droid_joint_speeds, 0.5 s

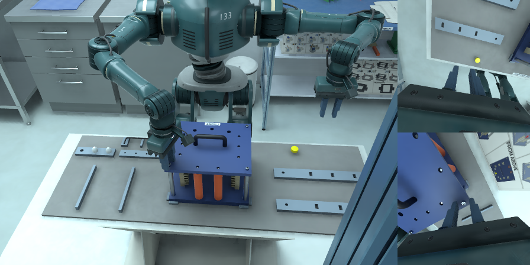R joints 96 15 -99 63 -81 87 157, 568 -82 179, -1 0 -100, 94 -33 -1, 26. L joints 98 85 -90 117 -85 97 -148, 357 395 209, 0 0 -100, -1 -100 0, 26. Torso joints 445. Base. Camera 1233 100 901, -74 -10 -67, -10 99 -4

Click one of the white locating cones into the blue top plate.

[0.04, 0.39, -0.04, 0.52, -0.03, -0.05, -0.51, 0.64, 0.00, 0.00, 0.00, 0.00, 0.00, -0.01, 0.00, 0.77, 0.002, 0.000, 0.000, 0.000]
